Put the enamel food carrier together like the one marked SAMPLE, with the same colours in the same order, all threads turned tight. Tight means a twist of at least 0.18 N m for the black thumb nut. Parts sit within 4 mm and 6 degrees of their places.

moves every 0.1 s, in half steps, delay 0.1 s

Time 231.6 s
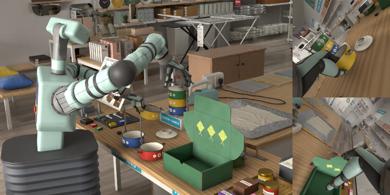C517 R529612666500600500596500527081t513490603i518589604m503590605e477580591 L485680781521598499402521502000t513466605i518454605m504453606e391627820

hold
L497486489500510498500
L495476478501520496500
L492464467499530496500
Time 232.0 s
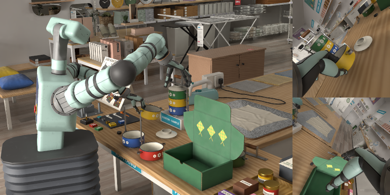C517 R529612666500600500596500527081t513490603i518589604m503590605e477580591 L485679780521598499402521505000t513466605i518454605m504453606e391627820

L491456454499540496500
L491448446500548494500
L492444444498552493500
L492442442497552495500
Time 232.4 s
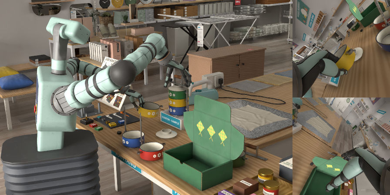C517 R528612666500600500596500527081t513490603i518589604m503590605e477580591 L484671770523597492409524533000t513466605i518454605m504453606e392619821

L492440442495552495500
L490440442495554495500
L491440440495554495500
L493440440493554496500
